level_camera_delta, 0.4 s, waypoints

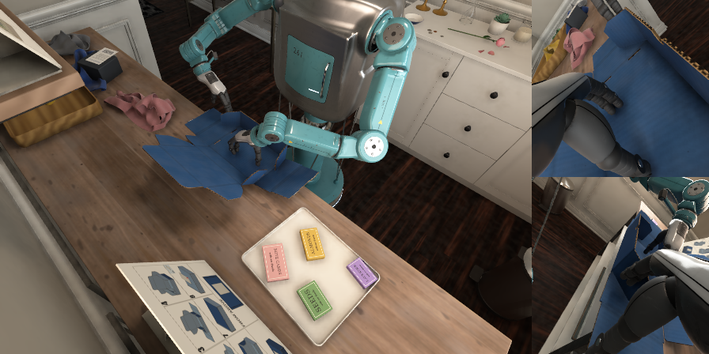R -151 734 892, 8 99 -9, 63 -12 -76, 96, tips 15 -12 123, 21 106 124, 5 106 126. L -46 758 666, -5 100 -5, 81 1 -59, 81, tips 15 2 124, 21 -94 125, 4 -93 125. Base. Camera 1575, 2 80 60, 100 -3 0

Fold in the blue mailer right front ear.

R540493443500501500500t500501501i500500500m499501500 L502510499501500500496t500496500i500501500m500499500
